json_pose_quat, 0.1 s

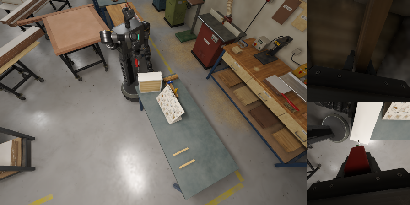R 442 -214 534, 0 0 -100, 99 -15 0, 42. L 548 -77 139, 79 -61 0, 61 79 0, 24. Base. Camera 1291 -880 1575, -31 36 -88, 71 70 4
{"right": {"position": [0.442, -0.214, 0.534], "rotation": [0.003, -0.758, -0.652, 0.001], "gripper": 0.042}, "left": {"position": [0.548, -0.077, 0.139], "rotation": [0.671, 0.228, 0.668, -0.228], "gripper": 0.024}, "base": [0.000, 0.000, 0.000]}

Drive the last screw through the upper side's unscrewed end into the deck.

{"right": {"position": [0.442, -0.214, 0.536], "gripper": 0.032}, "left": {"position": [0.552, -0.080, 0.140], "rotation": [0.666, 0.230, 0.672, -0.227]}}
